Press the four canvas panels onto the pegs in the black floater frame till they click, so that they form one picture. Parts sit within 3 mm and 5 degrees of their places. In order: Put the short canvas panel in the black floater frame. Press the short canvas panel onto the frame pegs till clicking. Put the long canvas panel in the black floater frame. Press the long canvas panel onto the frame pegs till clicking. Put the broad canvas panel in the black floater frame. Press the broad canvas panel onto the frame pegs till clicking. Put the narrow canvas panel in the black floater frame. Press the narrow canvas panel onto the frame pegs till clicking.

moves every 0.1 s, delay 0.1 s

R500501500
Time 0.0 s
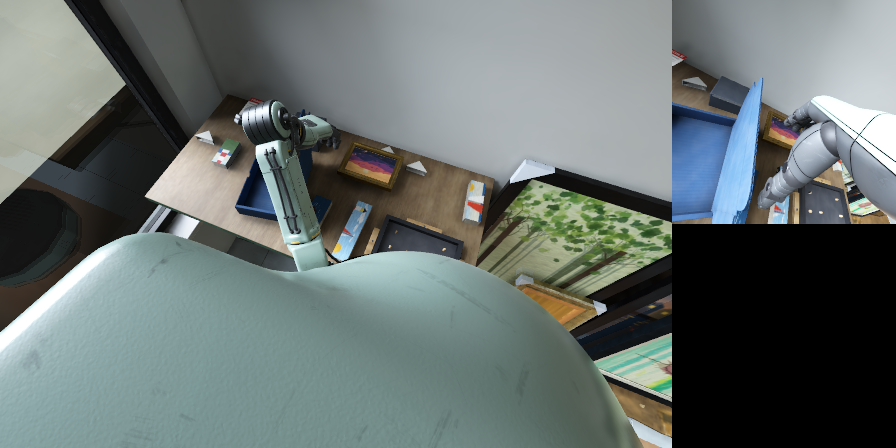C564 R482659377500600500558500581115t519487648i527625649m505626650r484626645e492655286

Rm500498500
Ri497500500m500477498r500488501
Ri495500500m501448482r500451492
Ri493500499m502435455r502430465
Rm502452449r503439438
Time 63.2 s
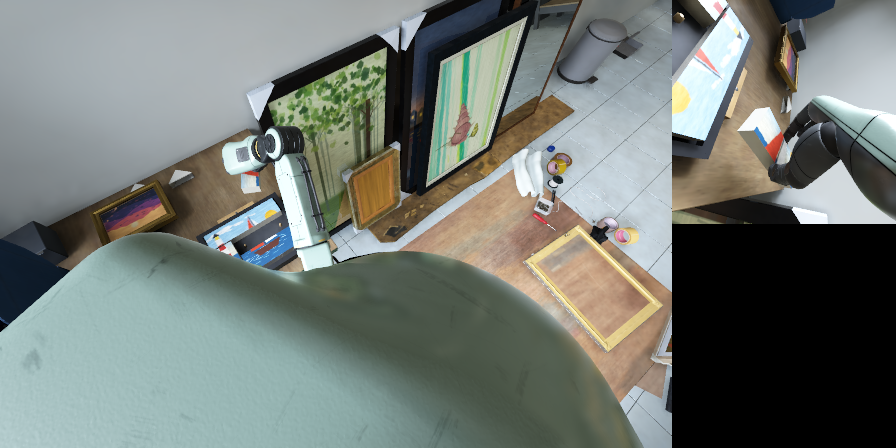C564 R436676381492582556401499487029t520523648i520587650m508555576r487552568e496658280

R506501460500526500500
R506502461500526499500
R506502462500526499500
R506501463500526500500
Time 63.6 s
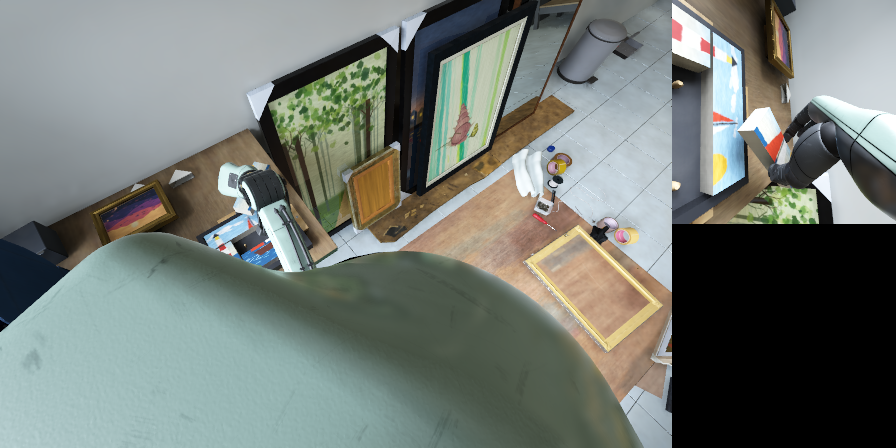C564 R440676363515582555404499528029t520523648i520587650m508555576r487552568e500664259

R506501463500526500500
R506503465500525499500
R506505468500523499500
R505507474499519499500
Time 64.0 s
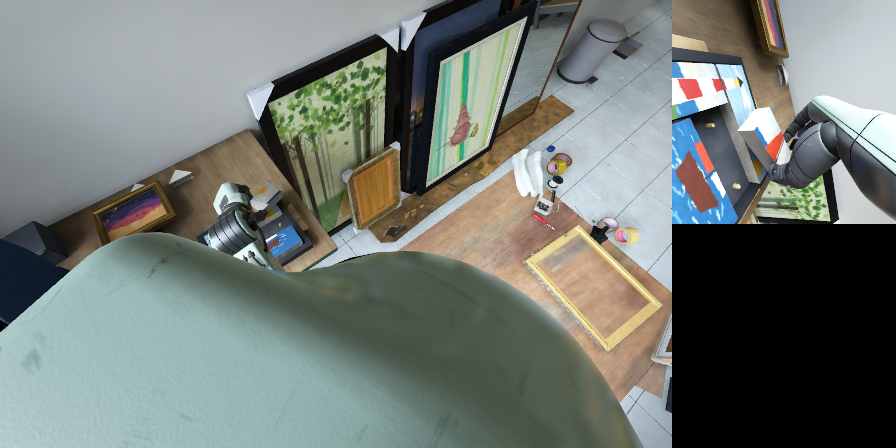C564 R444676346535582546422499562029t520523648i520587650m508555576r487552568e504665249

R503508479499515499500
R502510486499510499500
R502510492499506499500
R501508496
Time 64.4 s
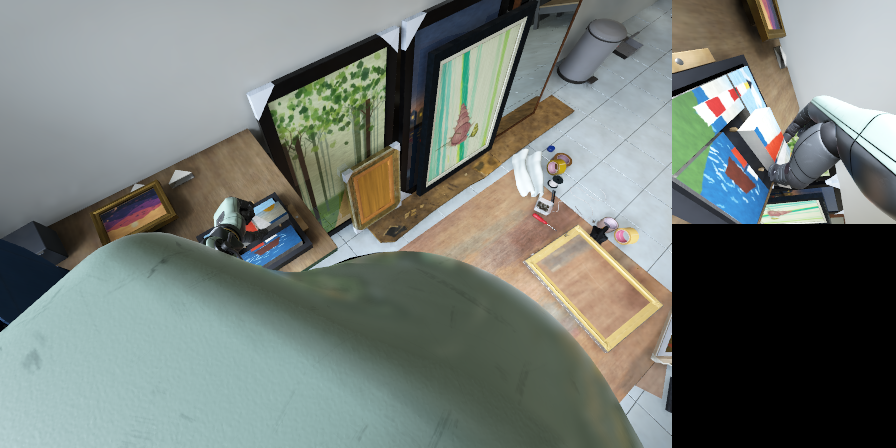C564 R446679336545582536438499579029t520523648i520587650m508555576r487552568e505665247

R500506499499501500500
hold
hold
hold
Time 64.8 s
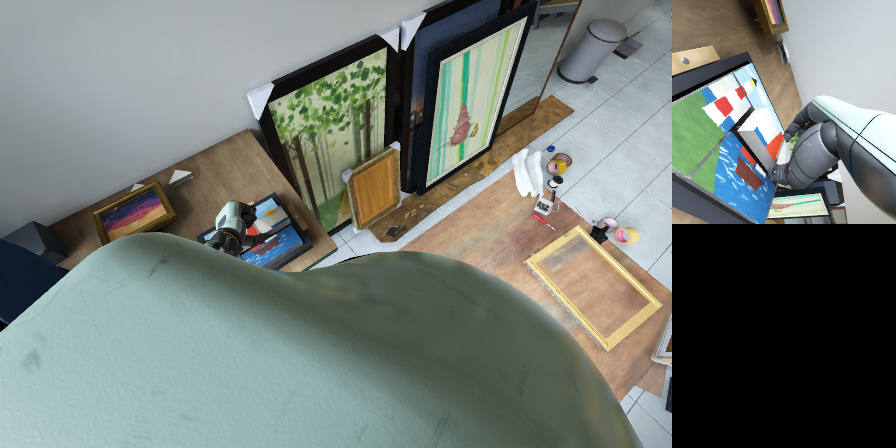C564 R447681335546582534441499581029t520523648i520587650m508555576r487552568e506665246

R499504499
R498508498501501500500
R499510499
R499510500
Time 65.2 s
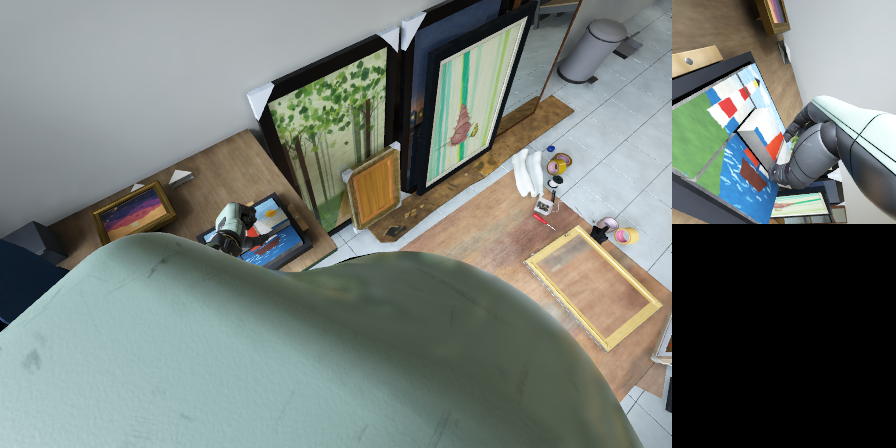C564 R446683335546582535442499581029t520523648i520587650m508555576r487552568e506665246

R500508500
R500506499
R500505500t499511498
R500504500
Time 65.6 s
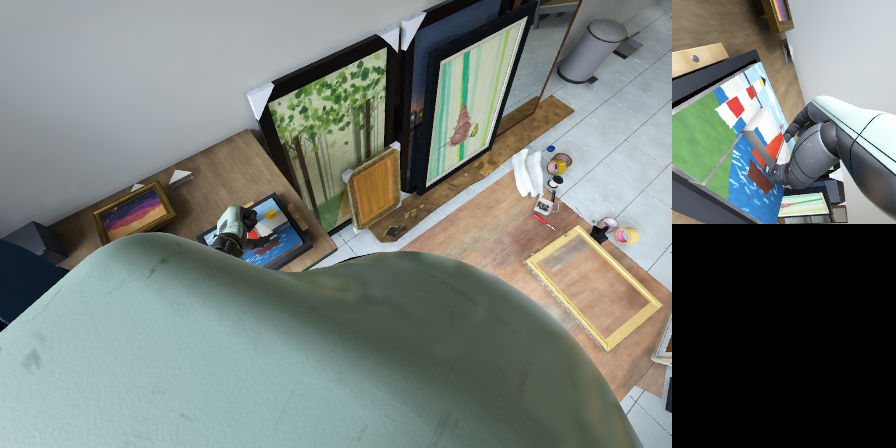C564 R446686335546582535441499581029t520523648i520587650m508555576r487552568e507665246

hold
hold
hold
R501502500500500498500t502511499
R501502501500500497500
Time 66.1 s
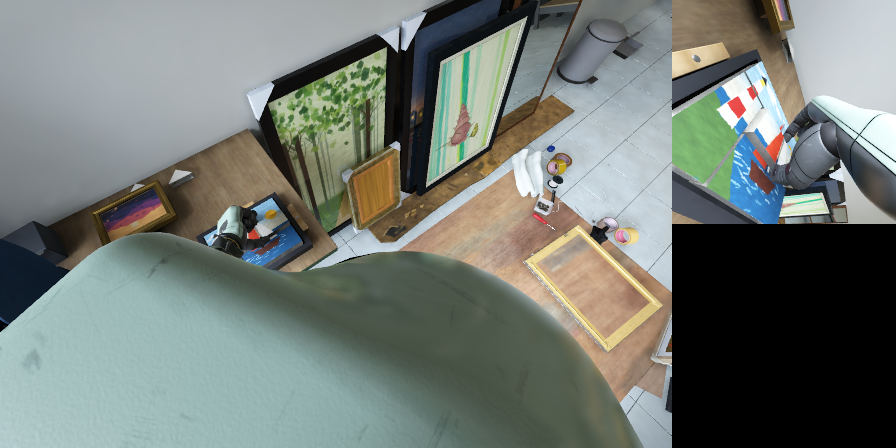C564 R446686335546582535442499581028t518523648i520587650m508555576r487552568e507665246

hold
hold
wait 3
Rt501505499i501495499
R501501501t500501500i500500501
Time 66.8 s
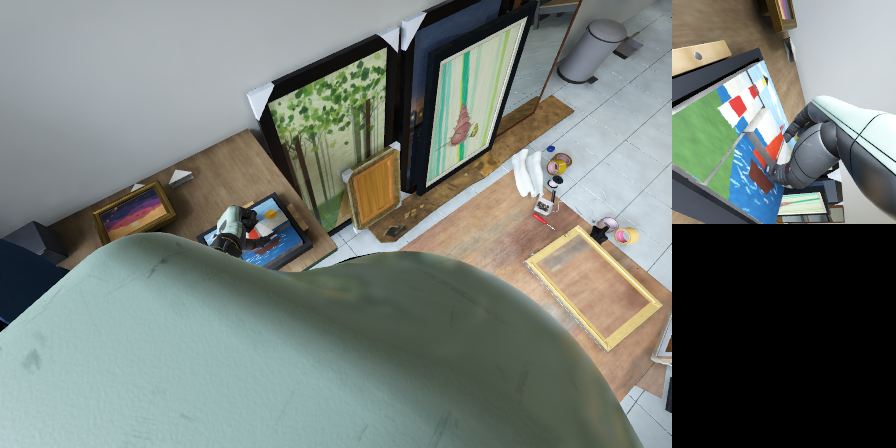C564 R446686335548580535441500581029t519523649i520587650m508555576r487552568e506665246

R501500501t500499500i500501500
R501498500i500501500
R500495500t500499500i500501499
R501492498t500499500i500501500m500500501r500500501
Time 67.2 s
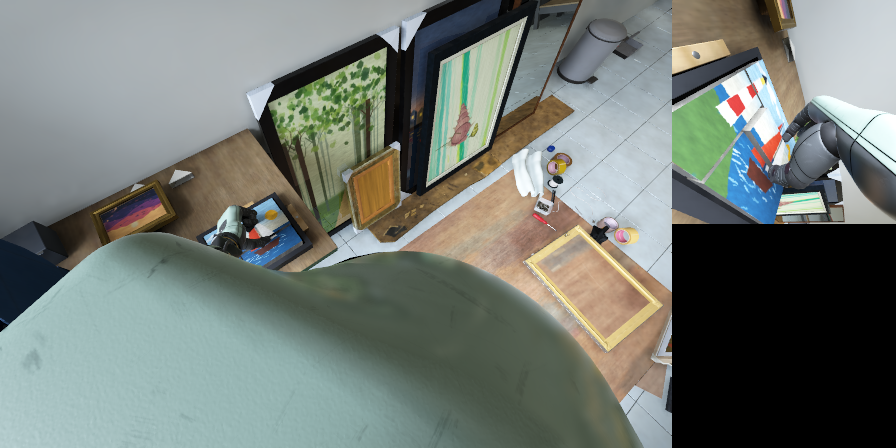C564 R446685335548580535441500581031t519522649i520589650m508555576r487552568e506665246

R505492494499501499500t500496500i500505500m500499506r500498505
R509494489498502499500t500496500i500505500m500499507r500499506
R511498486497503500500m500500507r500499506
R511502486497503500500m500500507r500499506
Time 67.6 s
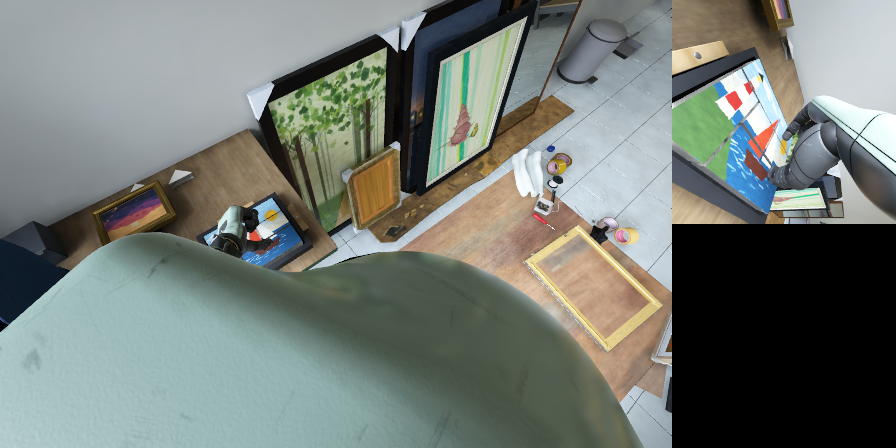C564 R449682331549581532443502582036t519518649i519593650m508553582r487551573e507665246

R507509491m500499506r500498505
R503515496499501500500m500499505r500498504
R501518498
R500518500
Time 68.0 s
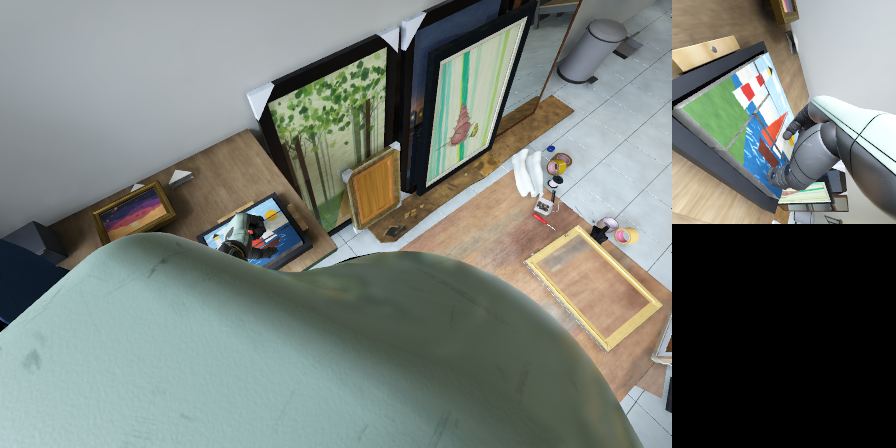C564 R452686328550582529445504583037t519518649i519594649m508553589r487548579e510665244

R501521499r500500501
R501525499i501502501
R501525500t502500500i501502501
Rt504500501
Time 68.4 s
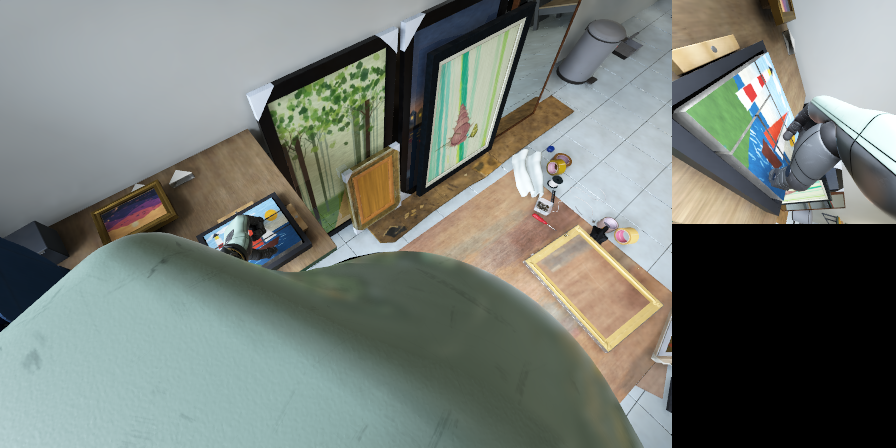C564 R450687329549581532446499584036t516518648i519593649m508553589r487548580e510665244

Rt506500501i502503502
hold
R502523501t507499501i502505502
R502513501t508495500i503510501
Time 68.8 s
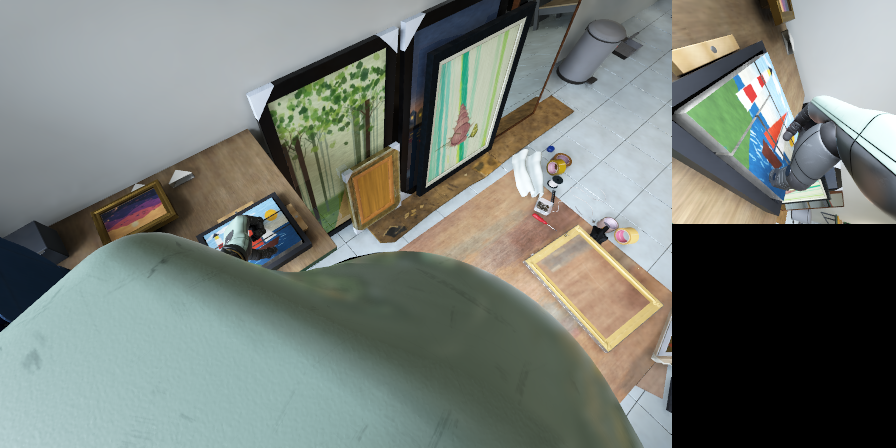C564 R450687329549581533446498584036t515518649i519592650m508553589r487548580e511665244

R502501501t509490500i503516501
R501483503t508484500i504520500
R499464505496499501500t503483500i504523499
R494452509498500507500t497489500i499510499
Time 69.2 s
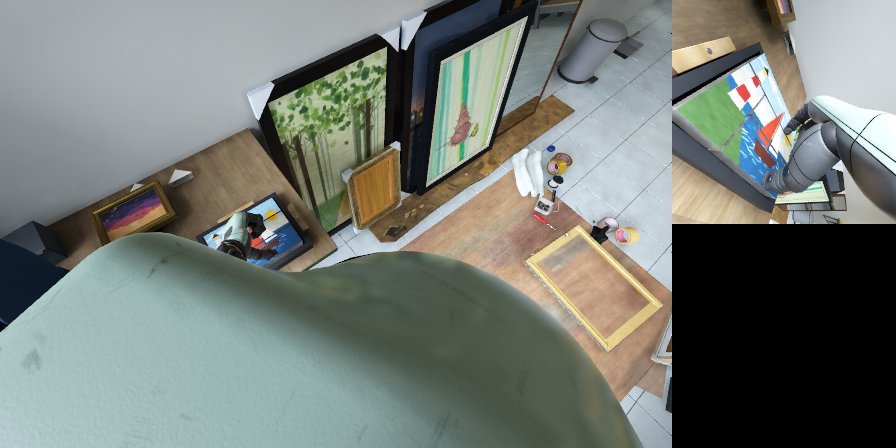C564 R452681328549582530445503583056t524506649i522610650m508553589r487548580e510665243

R490450514501500514500t495492500i497505500
R489460517506498521500t496493500i497503500
R490472517509497526500t498491499i499506499
R494484509503496526500t499492499i500506499
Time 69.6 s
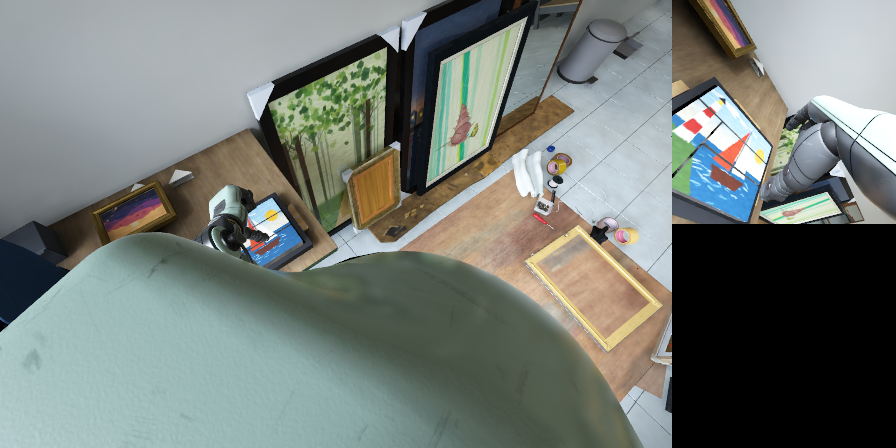C564 R447662335527590535445485582074t520494649i520620650m508553589r487548580e504665248

R497493501494495523500t500495499
R500501494486496513500
R502507489480498503500
R503507486480498499500
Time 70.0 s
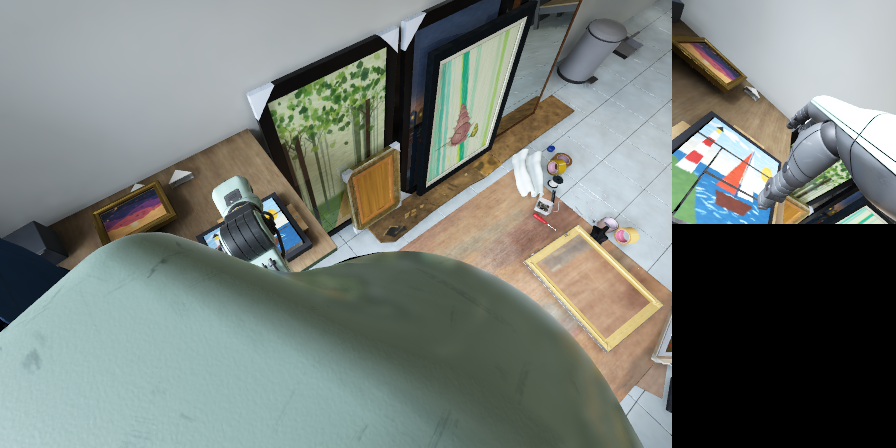C564 R444659334500597523445481581082t519487648i520624649m508553589r487548580e506665246

R504505484484499498500
R505504485489500499500
R504503488494500501500
R502502493497500501500
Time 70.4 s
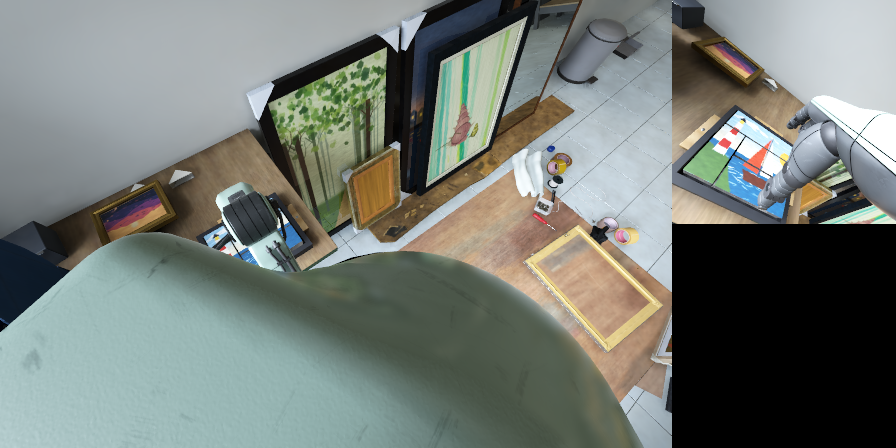C564 R446661327501600502444499583082t519487648i520624649m508553589r487548580e502664253

R501502496
R500502498499500500500
hold
hold
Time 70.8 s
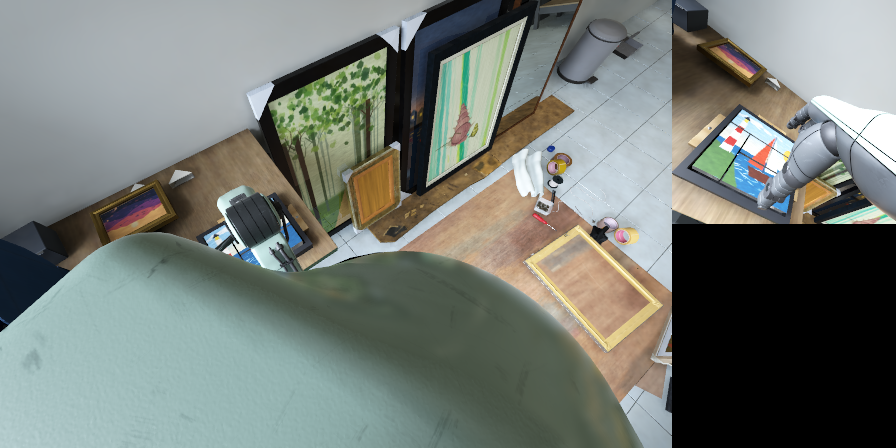C564 R446661325500600500444500583082t519487648i520624649m508553589r487548580e503664252

hold
hold
hold
hold
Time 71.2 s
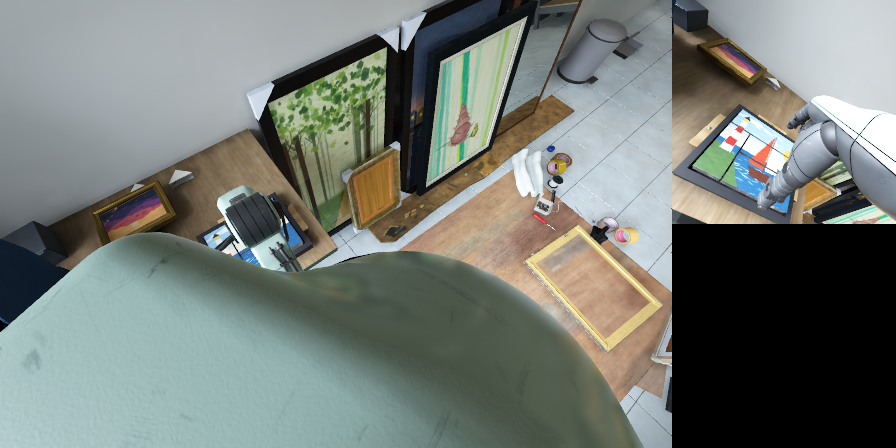C564 R446661325500600500444500583082t519487648i520624649m508553589r487548580e503664252

hold
hold
hold
hold
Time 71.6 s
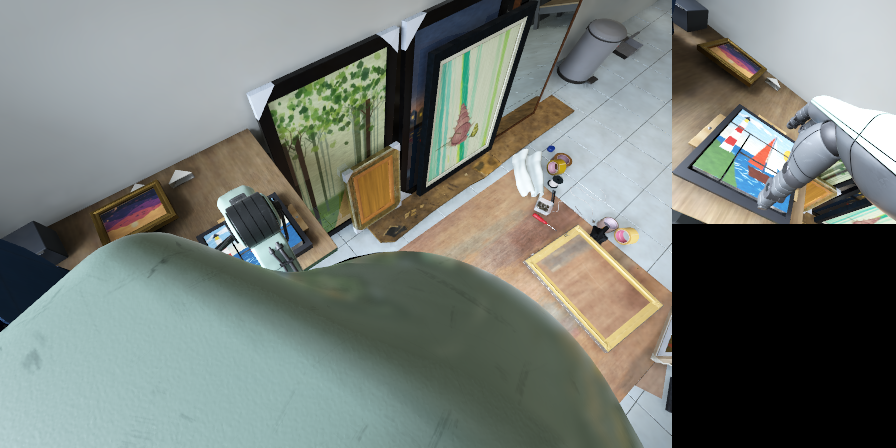C564 R446661325500600500444500583082t519487648i520624649m508553589r487548580e503664252

done
